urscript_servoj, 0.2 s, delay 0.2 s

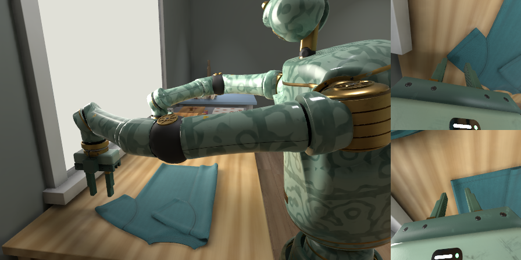R joints 105 38 -97 88 119 -99 -9, 593 -216 65, 1 -1 -100, -100 1 -1, 42. L joints 96 4 -74 41 108 -111 -19, 682 93 62, 0 -1 -100, -100 0 0, 41. Torso joints 178. Base. Camera 320 683 419, 15 -95 -27, -99 -15 -1
servoj([1.8352, 0.6663, -1.6979, 1.5301, 2.0730, -1.7227, -0.1644]) # right
rq_move(157) # right
servoj([1.6677, 0.0765, -1.2938, 0.7205, 1.8888, -1.9454, -0.3290]) # left
rq_move(159) # left
set_torso([0.178])
set_base([0.000, 0.000, 0.0000])

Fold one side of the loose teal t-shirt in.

servoj([1.8101, 0.6672, -1.6981, 1.5291, 2.0451, -1.7014, -0.1727]) # right
rq_move(164) # right
servoj([1.6484, 0.0799, -1.2966, 0.7244, 1.8683, -1.9211, -0.3401]) # left
set_base([0.000, 0.000, 0.0001])
